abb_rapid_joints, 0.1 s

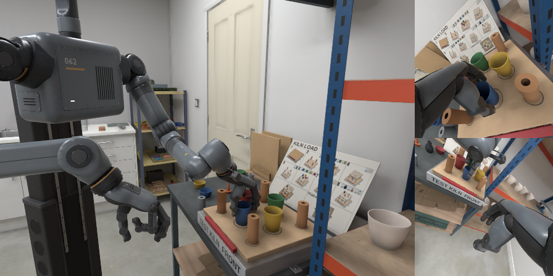R joints -2 54 -33 129 30 -55 18, 445 -170 175, 0 0 -100, 83 56 0, 50, tips 17 13 124, 27 80 125, 6 80 125, -13 40 67. L joints 27 10 -40 74 -11 -95 101, 590 140 117, 0 -1 -100, -50 -87 1, 62, tips 16 -7 124, 27 -86 125, 6 -86 125, -13 -40 62. Torso joints 881. Base. Camera 783 -541 498, -42 88 -21, 90 43 0
T_ROB_R: MoveAbsJ [-2.2,53.7,-33.3,129.2,30.2,-55.0,17.8], vmax, fine, tool0;
T_ROB_R: g_MoveTo 50.0;
T_ROB_R: Set_thumb [17.1,13.3,123.9];
T_ROB_R: Set_index [26.5,79.5,124.9];
T_ROB_R: Set_middle [5.6,80.1,124.7];
T_ROB_R: Set_ring [-13.1,40.1,67.1];
T_ROB_L: MoveAbsJ [26.6,9.7,-40.0,74.1,-11.5,-94.9,101.1], vmax, fine, tool0;
T_ROB_L: g_MoveTo 62.1;
T_ROB_L: Set_thumb [16.2,-7.2,123.5];
T_ROB_L: Set_index [27.1,-85.8,124.5];
T_ROB_L: Set_middle [5.6,-85.8,124.5];
T_ROB_L: Set_ring [-13.2,-40.5,61.8];
Set_torso [880.7];
Set_base [0.0,0.0,0.0];

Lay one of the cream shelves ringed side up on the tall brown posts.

T_ROB_R: g_MoveTo 49.7;
T_ROB_R: Set_thumb [17.2,13.6,123.9];
T_ROB_R: Set_index [26.4,79.7,124.9];
T_ROB_R: Set_middle [5.6,80.0,124.7];
T_ROB_R: Set_ring [-13.0,40.1,66.5];
T_ROB_L: MoveAbsJ [26.8,9.7,-39.6,75.4,-11.6,-96.2,100.5], vmax, fine, tool0;
T_ROB_L: g_MoveTo 63.5;
T_ROB_L: Set_thumb [16.3,-6.9,123.5];
T_ROB_L: Set_index [27.2,-86.5,124.5];
T_ROB_L: Set_middle [5.6,-86.4,124.5];
T_ROB_L: Set_ring [-13.3,-39.6,65.1];
